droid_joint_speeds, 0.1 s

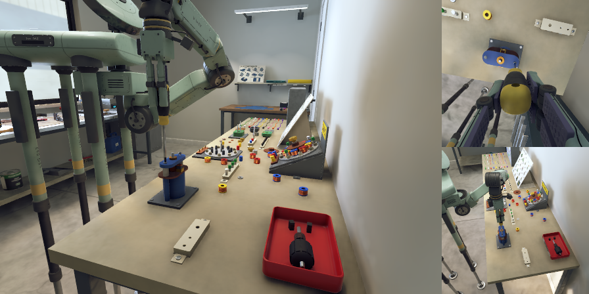R joints 9 118 57 98 55 115 -114, 380 -360 290, 1 0 -100, -15 -99 0, 31. Torso joints 617. Base. Camera 509 -975 331, 3 96 -26, 100 -3 1

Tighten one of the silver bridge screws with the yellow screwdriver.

[0.02, -0.04, -0.02, 0.03, 0.03, 0.03, 2.09, 0.82, 0.005, 0.000, 0.000, 0.00]
